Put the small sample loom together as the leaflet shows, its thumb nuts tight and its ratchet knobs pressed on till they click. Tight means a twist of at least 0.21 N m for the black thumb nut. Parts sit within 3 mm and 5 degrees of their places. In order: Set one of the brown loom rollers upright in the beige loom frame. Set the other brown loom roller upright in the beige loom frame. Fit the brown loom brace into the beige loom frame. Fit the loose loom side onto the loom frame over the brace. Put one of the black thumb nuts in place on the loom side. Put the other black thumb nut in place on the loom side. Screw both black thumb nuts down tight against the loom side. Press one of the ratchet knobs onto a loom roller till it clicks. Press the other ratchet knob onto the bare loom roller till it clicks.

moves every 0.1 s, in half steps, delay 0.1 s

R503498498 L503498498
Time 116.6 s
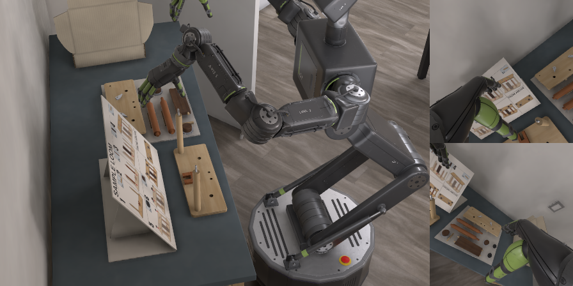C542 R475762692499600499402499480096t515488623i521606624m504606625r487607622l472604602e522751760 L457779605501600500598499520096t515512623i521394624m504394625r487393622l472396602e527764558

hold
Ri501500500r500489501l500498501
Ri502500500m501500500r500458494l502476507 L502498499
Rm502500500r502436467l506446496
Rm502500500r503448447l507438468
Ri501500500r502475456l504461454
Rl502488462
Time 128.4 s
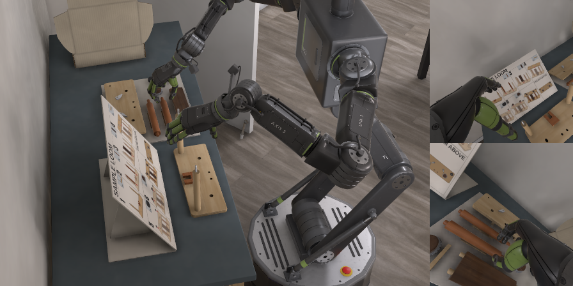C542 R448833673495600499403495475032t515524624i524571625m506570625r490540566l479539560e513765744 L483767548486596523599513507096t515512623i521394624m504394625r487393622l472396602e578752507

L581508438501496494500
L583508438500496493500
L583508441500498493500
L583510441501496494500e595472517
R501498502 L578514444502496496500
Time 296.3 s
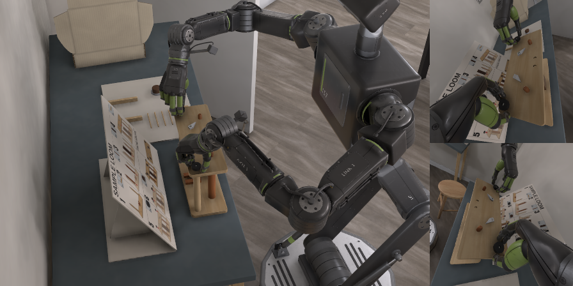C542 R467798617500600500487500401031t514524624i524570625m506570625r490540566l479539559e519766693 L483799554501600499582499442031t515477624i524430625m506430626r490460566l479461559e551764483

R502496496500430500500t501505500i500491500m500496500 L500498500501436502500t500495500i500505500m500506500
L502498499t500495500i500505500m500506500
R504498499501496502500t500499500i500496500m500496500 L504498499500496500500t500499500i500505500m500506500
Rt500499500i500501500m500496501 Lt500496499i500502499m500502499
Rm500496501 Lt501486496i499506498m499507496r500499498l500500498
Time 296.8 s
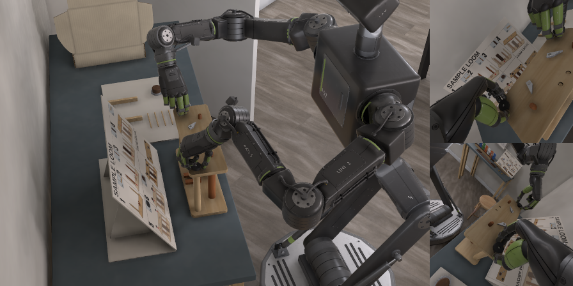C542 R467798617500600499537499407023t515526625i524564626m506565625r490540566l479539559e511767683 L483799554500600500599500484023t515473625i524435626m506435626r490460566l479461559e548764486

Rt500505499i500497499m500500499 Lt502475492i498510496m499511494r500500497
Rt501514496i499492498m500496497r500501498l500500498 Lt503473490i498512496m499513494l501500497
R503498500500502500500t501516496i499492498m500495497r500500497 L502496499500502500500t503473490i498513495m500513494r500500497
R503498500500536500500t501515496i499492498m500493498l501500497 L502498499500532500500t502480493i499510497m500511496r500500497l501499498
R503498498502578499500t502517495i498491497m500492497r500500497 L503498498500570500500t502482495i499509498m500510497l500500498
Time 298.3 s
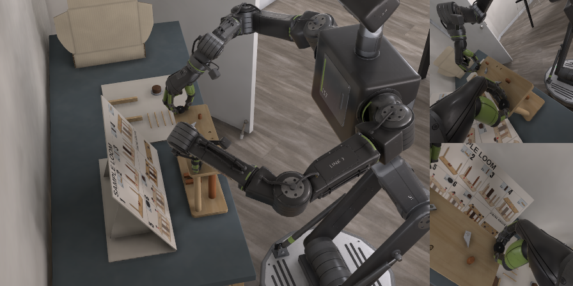C542 R468798617500600499401500489019t515529624i524563625m506564625r490541557l479541552e516769689 L483799554500600500474500403018t516470624i525437625m506436625r490458557l478458551e538762501

R503498500503520500500t500499500i500502500m500501500l500499501 Lt500501500i500499500m500499500l500501500
R504498499t500498499i499504500m500504500r500499501 L505498496498502501500t500503500i500497500m500497500r500501501
Rt500496499i499505500m500505500 Lt500505500i500495500m500495500l500501501
R502498499500498500500t500497500 Lt500505500i500495500m500495500r499501502l501502503
Ri500503500 Lt500503500m501496499r500501506l501501505
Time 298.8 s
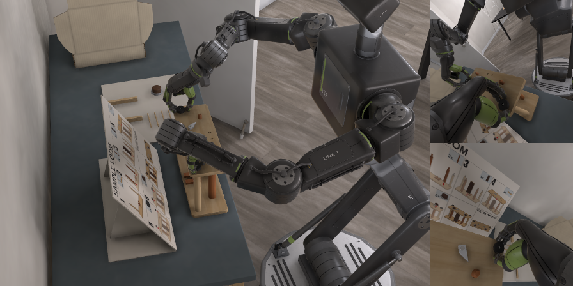C542 R468798617500600500400500507026t515526624i523566625m506567625r490541558l478540552e514770686 L483799554500600500460500408025t516473624i524434625m505433625r490459557l478459552e537762503

Rr500500502l500500503 L502498499i499499500m501499500
Rm500501500r500501504 Ll500500502
R503498498500490500500r500501504 L503498500501490502500r500500502l500500502
R504498499500452500500r500500504l500500502 L503498500501456502500r500500502e525510459
R504498499500414500500r499500503 L504498499500422500500r500500502
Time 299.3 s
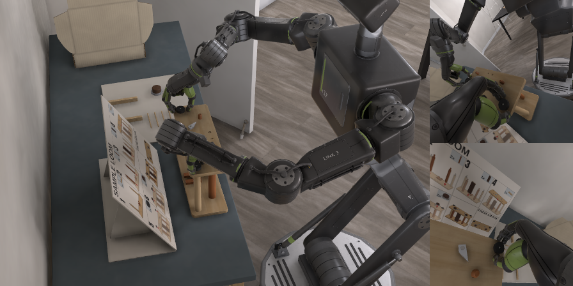C542 R468798617500600500400500498031t514524624i523569625m506570625r490541562l478540555e517769690 L483799554500600500467500406031t516476624i524430625m506430625r490460564l478461557e539763499

R504496499497400500500l500500502 L506496498500408500500t499500500r500500502l500500502
R503494498497398500500r500500502e527476537 L504496499501408502500e546506438
R500494500498404501500l501500502 L503498500503412500500
R497496500497408502500 L501498502503416500500
R499496498496406501500r500499501 L501498502503416500500e520506480
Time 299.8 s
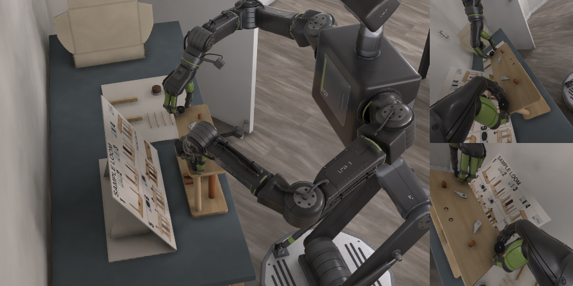C542 R468798617501600501433501426031t514524624i523569625m506570625r490541565l478540558e523764698 L483799554500600499540499409031t515476624i523430625m506430625r490460566l478461559e549764486

R502496499497404500500l500499501 L503498500501414502500e509516496
R502496499498402501500 L503498500500410500500
R500498497498398501500 L502498499500406500500
R502496496498420501500t501504500i500496500m500496500 L502496499501426502500t500491500i500504500m500505500
R503496498500460500500 L502496499501464502500
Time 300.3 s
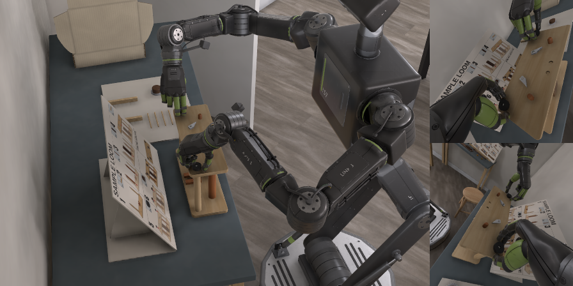C542 R467798617500600500518500402031t514524624i523569625m506570625r490540566l478539559e514767688 L483799554500600499595500468031t515476624i523430625m506430625r490460566l478461559e550766485

Rt500504500i500496500m500496500 Lt500496500i500504500m500505500
Rt500499500i500495500m500495500 Lt501502500i500504500m500506500
Lt501503500i500504500m500501500
Ri501500500m500495500 Lt501493499i500502500m500503499
Rt501510498i499496498m500497498r500500499l501500499 Lt502481495i499506498m499507496r500499498l501500498
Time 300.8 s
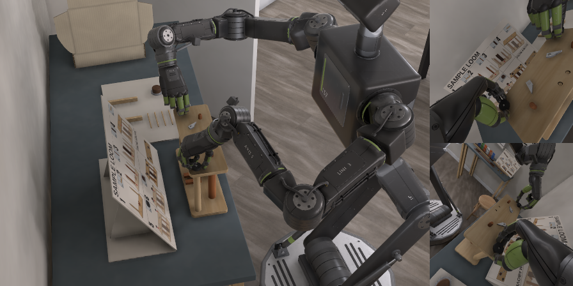C542 R468798616501600499535499406023t515526624i524564626m506564625r490540566l478539559e512767684 L483799554499600500599501484023t515474625i524436625m507436626r490460566l478461559e548766487

R503498500501500502500t502521494i499491497m500492496r500500497l501500497 Lt503473491i498510496m499511494r500500497
R503500500501524502500t502521494i498490497 L503500500500520500500t502480494i499509497m499509496l501500497
R503500500500566500500t502518495r500500497l501500497 L503500500499560498500i499510497m500510497r500500497
R504498499500592500500t502518495m499492497r500500497l501500498e543486561 L504498499500586500500t503479493r500500497l500500498
R504498499500598500500t503521493i498489496m499490496r500500497l501500498 L503498498501588502500t503476492i498512497m500511496r500500497l500500498
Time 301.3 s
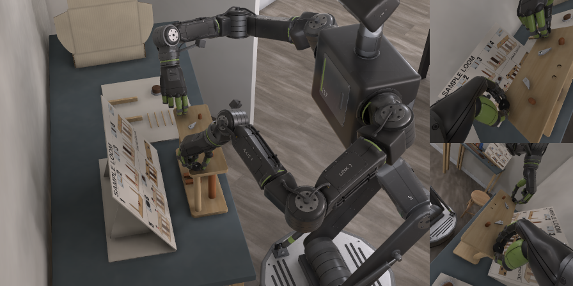C542 R467798617500600500503500400019t514529624i524564625m506563625r490540563l479539556e518766692 L483799554501600499589499455019t514471624i524436625m506437625r490460562l479460556e551766483

R504498499500596500500t504525491i498487496m499488495r500500497l500500498 L503500498500586500500t503472489i498514495m500513494r500500497l500499498
R504500499500592500500t504526491i498486496m500488495r500500497l500500498 L503500498500586500500l500499498
R503500498500590500500l500500498e509502508 L503500498500584500500t503473490r500499497l500499498
R503500498500594500500i498486495r500501498l500501498 L503500498500586500500l500499498
R503500498502596499500 L503500498500588500500
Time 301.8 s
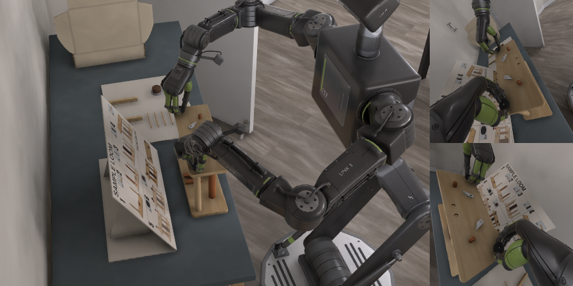C542 R468798617500600500431500428018t514530624i524563625m506563625r491539559l479539553e523763698 L483799554500600500537500407018t515470624i524436625m507437625r490460559l479459553e548766487

R503500498503600500500 L505500496498590501500r499499499l500499498
R503500498503602500500t504522493i498489496m500490496r500501499l500501499 L504500495498592501500t503477491i498512496m499511495
R503498498503570500500t502509498i499495499m500496499l500501500 L502498496500564500500t501490497i499505498m500505498r500499500l501500500
R503498498503530500500t500499500i500501500m500501500r500499500l500499500 L503498498500526500500t500501500i500499500m500499500r501501501l500501501
Rt500498500i500503500m500503500r500499501l500499501 L505498496t500503500i500498500m500497500
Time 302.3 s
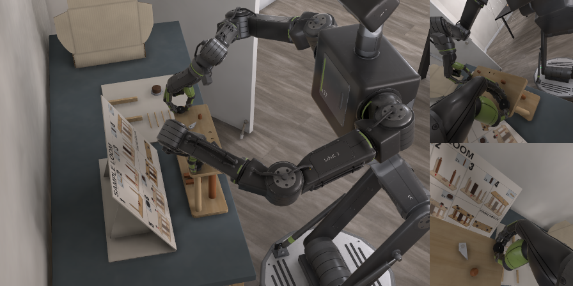C542 R467798617499600499400500504019t513529624i524563625m506563625r491541557l479541551e515768688 L483799554500600501462501408019t515470624i524436625m506437625r490458557l478458551e537762503

Rt500496500i500505500m500505500 Lt499505500i500496500m500496500
Lt500506500i500495500m500495500r500501502l500501503
Lt500504500i500495500m500495500l501501504
Rt501499500i500502500m500502500r500500503l500500502 Li500499500r499499505l500501503
Rr500500504 Lm500499500r499500504
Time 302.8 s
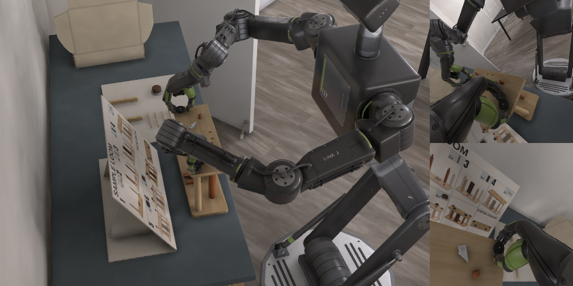C542 R468798616500600500400500506029t513525624i524568625m506568625r491540558l478540552e514769687 L483799554500600500460500408032t515477624i524430625m507431625r491460559l478460554e537762503

R503498500500496500500r500499503l501499505 L503498500500496500500m500501500l500500502
R503498500500464500500t501499500r500500502l500500503 L503498500500466500500t500499500r500500502
R503498498500426500500r499500502l500500503 L504498499500426500500r500500502e539516436
R504496499500406500500l500500502 L506498498501406502500r500500502l500500502
R504496499497400500500r500500502 L504496499501400502500r500500502
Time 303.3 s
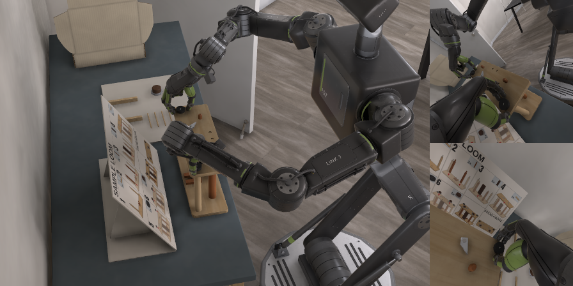C542 R467799617500600500402500479031t514524624i524570625m506569625r491539563l478539557e518767692 L483799554501600499486499401031t515476624i524430625m507430625r490460564l478460557e541764496

R503496500497404500500r500500502l500500502 L503498500501404502500
R500496500498408501500 L501498502503408500500l501500501
R497496500497408502500r500501501 L504498502503408500500e521514482
R500496500497404500500r500501501l501500500 L503498500501406502500
R502498499497404500500 L503498500500404500500
